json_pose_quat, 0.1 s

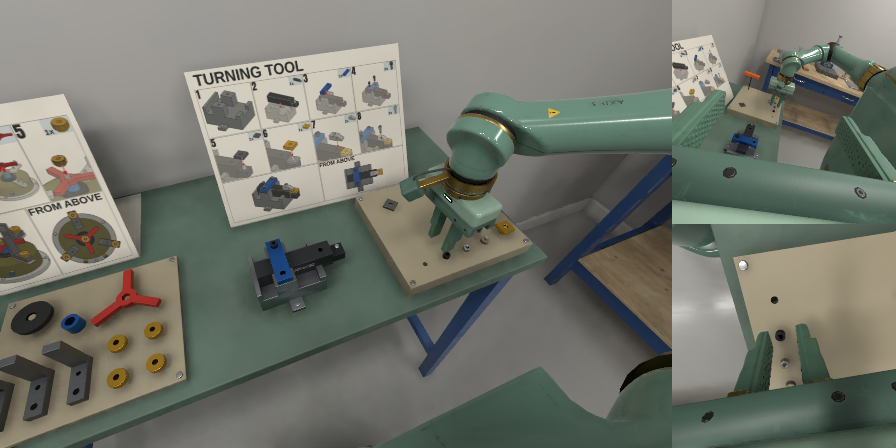R 370 -319 60, 0 1 -100, 100 9 0, 25. L 394 228 355, 5 -100 -7, -99 -5 12, 110. Base. Head -21 50. Camera 128 -28 488, 60 -23 -76, -36 -93 0
{"right": {"position": [0.370, -0.319, 0.060], "rotation": [0.003, -0.674, -0.739, -0.001], "gripper": 0.025}, "left": {"position": [0.394, 0.228, 0.355], "rotation": [0.500, 0.558, -0.472, 0.465], "gripper": 0.110}, "base": [0.000, 0.000, 0.000], "head": [-0.372, 0.870]}

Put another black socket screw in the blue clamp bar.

{"right": {"position": [0.363, -0.338, 0.035], "rotation": [0.002, -0.587, -0.810, 0.002]}}
